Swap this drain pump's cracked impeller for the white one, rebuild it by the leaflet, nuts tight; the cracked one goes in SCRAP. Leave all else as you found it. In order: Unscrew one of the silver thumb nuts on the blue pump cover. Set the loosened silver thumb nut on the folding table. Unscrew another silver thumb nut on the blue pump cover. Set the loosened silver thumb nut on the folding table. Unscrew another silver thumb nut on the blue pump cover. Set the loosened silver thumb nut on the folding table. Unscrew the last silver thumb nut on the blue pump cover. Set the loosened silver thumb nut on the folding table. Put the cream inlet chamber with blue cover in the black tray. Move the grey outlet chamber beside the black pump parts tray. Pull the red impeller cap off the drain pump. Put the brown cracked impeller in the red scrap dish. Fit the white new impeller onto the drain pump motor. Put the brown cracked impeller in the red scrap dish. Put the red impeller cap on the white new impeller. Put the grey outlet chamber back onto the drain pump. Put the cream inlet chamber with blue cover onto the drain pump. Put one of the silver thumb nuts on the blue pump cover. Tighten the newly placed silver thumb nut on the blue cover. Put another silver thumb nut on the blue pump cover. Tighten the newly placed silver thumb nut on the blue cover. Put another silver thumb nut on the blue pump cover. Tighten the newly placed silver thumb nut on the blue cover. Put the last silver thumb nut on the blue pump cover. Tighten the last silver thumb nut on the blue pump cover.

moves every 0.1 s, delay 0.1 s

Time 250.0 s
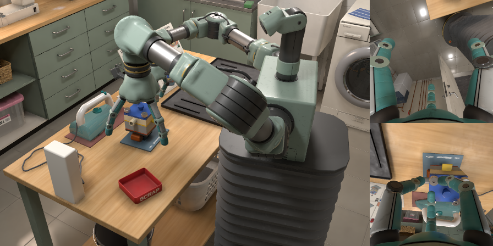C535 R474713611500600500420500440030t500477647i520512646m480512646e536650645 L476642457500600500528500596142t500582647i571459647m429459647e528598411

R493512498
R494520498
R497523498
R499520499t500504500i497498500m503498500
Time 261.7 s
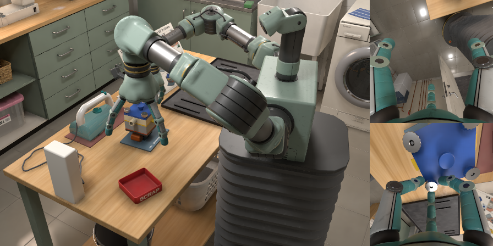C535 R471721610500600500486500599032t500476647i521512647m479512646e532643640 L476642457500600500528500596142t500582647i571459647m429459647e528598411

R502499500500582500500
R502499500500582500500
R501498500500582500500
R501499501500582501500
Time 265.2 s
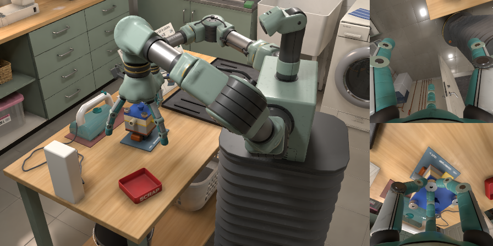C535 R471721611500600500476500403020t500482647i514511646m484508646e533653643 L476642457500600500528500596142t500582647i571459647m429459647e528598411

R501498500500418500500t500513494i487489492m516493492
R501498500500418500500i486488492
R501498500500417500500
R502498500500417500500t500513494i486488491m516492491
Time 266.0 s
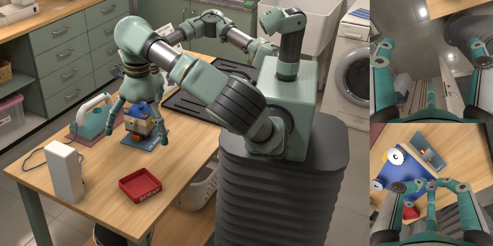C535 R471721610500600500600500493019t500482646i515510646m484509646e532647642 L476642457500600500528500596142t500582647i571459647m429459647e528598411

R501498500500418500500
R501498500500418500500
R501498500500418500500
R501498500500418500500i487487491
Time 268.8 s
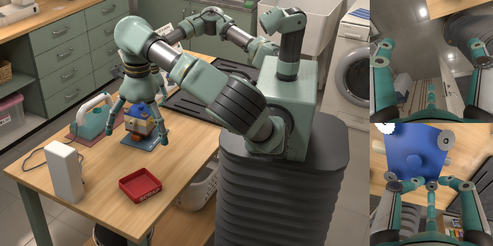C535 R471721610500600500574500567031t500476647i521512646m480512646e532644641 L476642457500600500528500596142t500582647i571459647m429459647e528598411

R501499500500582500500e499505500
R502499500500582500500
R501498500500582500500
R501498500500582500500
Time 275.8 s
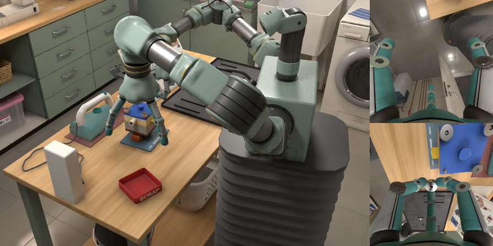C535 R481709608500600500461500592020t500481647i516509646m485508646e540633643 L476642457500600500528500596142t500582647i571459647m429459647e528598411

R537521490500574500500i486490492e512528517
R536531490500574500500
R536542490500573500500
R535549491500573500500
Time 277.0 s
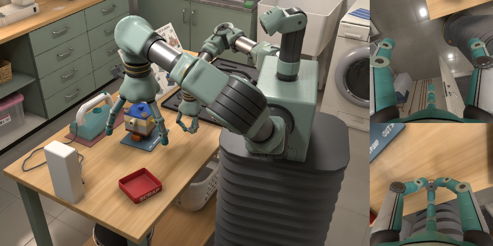C535 R509749600500600500600500499019t500482646i515509646m485508646e548667654 L476642457500600500528500596142t500582647i571459647m429459647e528598411

R502517499t500505498i495496497m505497497
R501508500t500499500i500501500m499500500
Rt500498500i501501500m498501500
Rt500497500i502502500m498501500
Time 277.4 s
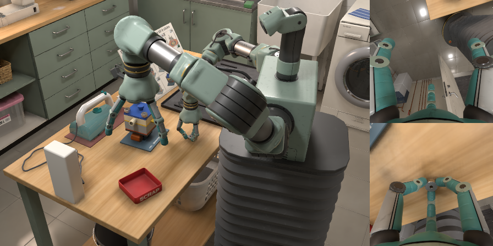C535 R509757600500600500600500496021t500481647i516509646m484509646e547672653 L476642457500600500528500596142t500582647i571459647m429459647e528598411

Rt500497500i503502500m497502500
hold
Rt500498500i502501500
Ri502501500m498501500
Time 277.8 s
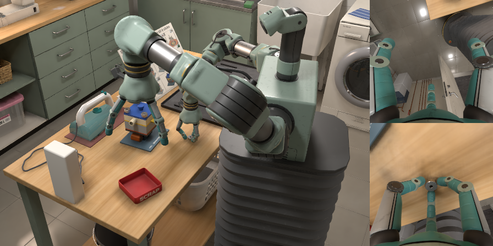C535 R509757600500600500600500496029t500477647i519512646m481511646e547672653 L476642457500600500528500596142t500582647i571459647m429459647e528598411

hold
R501495500m499501500
R501490500t500501500i500499500e499491501
R501480500500501500500i500499500
R500469500500502500500
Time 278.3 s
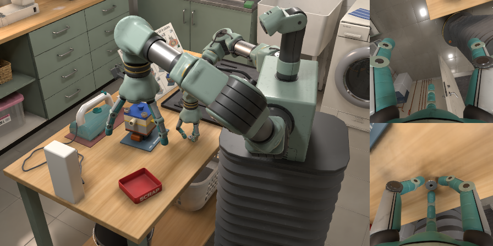C535 R509755600500600500600500496031t500476647i521512646m479512646e547672653 L476642457500600500528500596142t500582647i571459647m429459647e528598411

R495458502500509500500
R488448504500518500500
R478443508500533500500
R469440511500547500500
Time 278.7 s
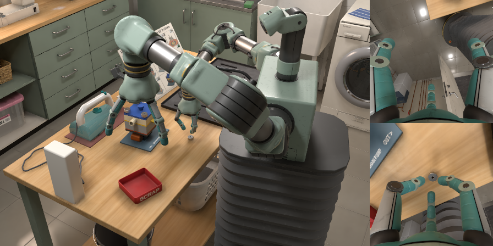C535 R507743601500600500599500485031t500477647i521512646m479512646e548665654 L476642457500600500528500596142t500582647i571459647m429459647e528598411

R461439514500559500500
R455439515500567500500
R453443516500571500500e483478489
R452450516500573500500e479481486
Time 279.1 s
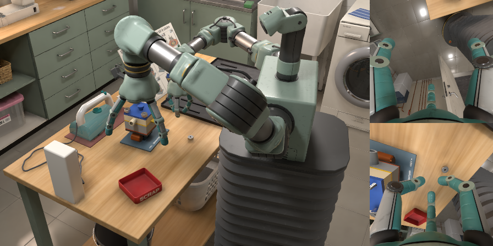C535 R495725605500600500572500431031t500477647i521512646m479512646e546658653 L476642457500600500528500596142t500582647i571459647m429459647e528598411

R452461516500573500500
R451472516500573501500
R451483517500573501500
R451492517500573501500
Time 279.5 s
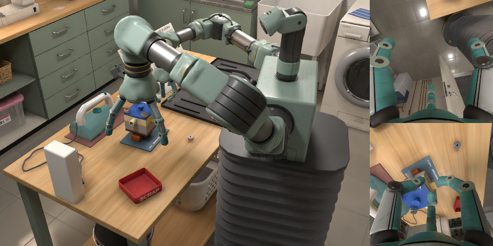C535 R480713610500600500503500400031t500477647i521512646m479512646e540653649 L476642457500600500528500596142t500582647i571459647m429459647e528598411

R452496517500573500500
R452499517500573500500
R455499516501569500500
R460500515501562501500
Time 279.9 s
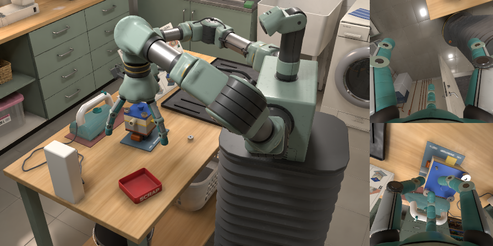C535 R464712615501600499432500426031t500477647i521512646m479512646e531655642 L476642457500600500528500596142t500582647i571459647m429459647e528598411

R469499511501549501500
R478499508500536501500
R488499505500521501500
R495498503500511501500
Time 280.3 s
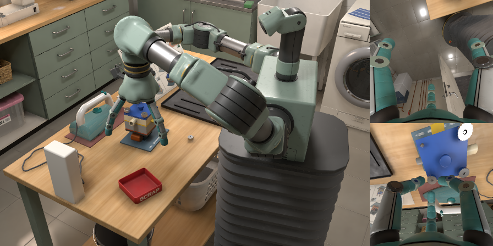C535 R454712619500600500405500470031t500477647i521512646m479512646e523657635 L476642457500600500528500596142t500582647i571459647m429459647e528598411

hold
hold
R501499500
hold
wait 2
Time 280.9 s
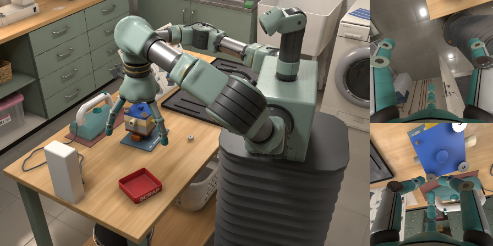C535 R453712619500600500403500476031t500477647i521512646m479512646e522657634 L476642457500600500528500596142t500582647i571459647m429459647e528598411

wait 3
R502503501
R502509502
R502518502
R502524501
R502524501
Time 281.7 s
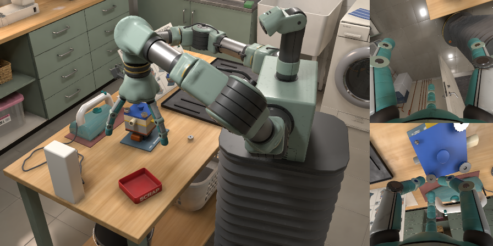C535 R453714619500600500403500476031t500477647i521512646m479512646e523658634 L476642457500600500528500596142t500582647i571459647m429459647e528598411

R502519500500499500500t500504500i497499500m503498500
R502511500t500505500i496498500m504498500
R502505500500500500500t500505500
Rt500505500i496498500m504498500
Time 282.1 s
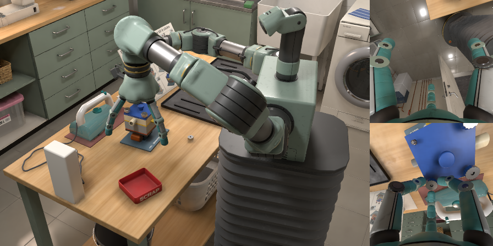C535 R453721619500600500403500475026t500480647i519511646m481511646e523663634 L476642457500600500528500596142t500582647i571459647m429459647e528598411

Rt500500499i501500500m504498500
Rt500502499i499500500m500499500
Rt500506497i493496497m506496497
Rt500511496i487493494m510494494
Rm511494494
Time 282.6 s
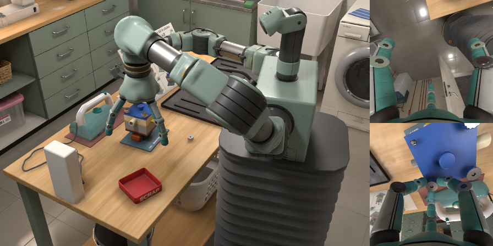C535 R453722619500600500403500476021t500482646i517510646m484509646e523663634 L476642457500600500528500596142t500582647i571459647m429459647e528598411

R501499500500498500500
R501499500500488500500m510495495
R501499500500474500500i489493494
R501499500500454500500
R501499500500438500500
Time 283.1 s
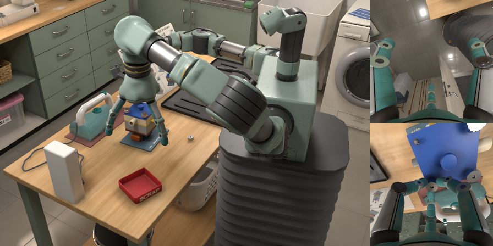C535 R453722619500600500406500467020t500483646i516510646m484509646e522663634 L476642457500600500528500596142t500582647i571459647m429459647e528598411

R501499500500427500500
R501499500500421500500
R501498500500419500500t500510495i488492493m512495494
R502499500500418500500t500512495i486491493m514494493
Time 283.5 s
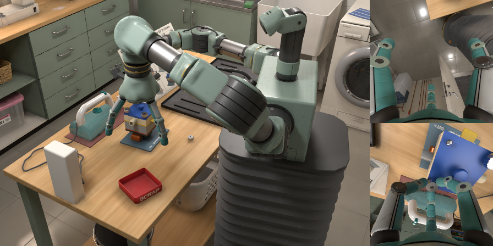C535 R453722619500600500449500414020t500483646i516510646m484509646e522660634 L476642457500600500528500596142t500582647i571459647m429459647e528598411

R502499500500418500500t500513494i485490492m516493492
R502498500500417500500
R502498500500417500500
R502498500500418500500
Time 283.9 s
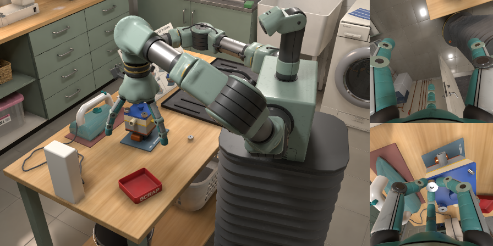C535 R453722619500600500532500405019t500484646i516509646m484509646e522657634 L476642457500600500528500596142t500582647i571459647m429459647e528598411

R502498500500418500500
R503499500500418500500
R503499501500418500500
R503499501500418500500
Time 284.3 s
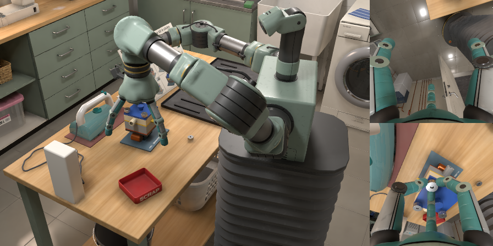C535 R453722619500600500593500464019t500484646i516509646m484509646e522654633 L476642457500600500528500596142t500582647i571459647m429459647e528598411

R503499501500418500500
R503498501500418500500
R503498502500418500500
R502498502500418500500
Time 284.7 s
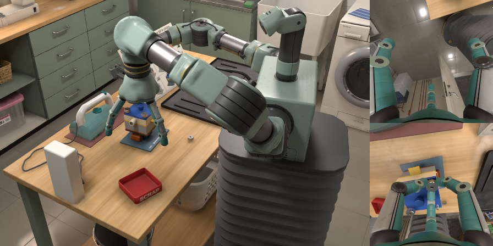C535 R453722619500600500588500548019t500483646i516509646m484509646e522652633 L476642457500600500528500596142t500582647i571459647m429459647e528598411

R502499502500418500500
R502499502500418500500
R502499502500418500500
R501499502501419500500
